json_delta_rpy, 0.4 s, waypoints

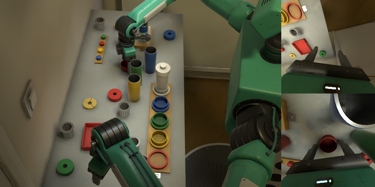R 583 -218 30, 0 0 -100, -54 84 0, 80. L 475 399 210, 17 -4 -99, 25 97 0, 71. Camera 267 815 1085, 15 -63 -76, -97 -24 1

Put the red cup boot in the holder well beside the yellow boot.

{"right": {"position": {"x": -0.2, "y": 0.4, "z": -3.4}, "rotation": {"roll": 0.0, "pitch": 0.1, "yaw": 0.0}, "grip": 0.48}, "left": {"position": {"x": -0.3, "y": 0.2, "z": 0.1}}}
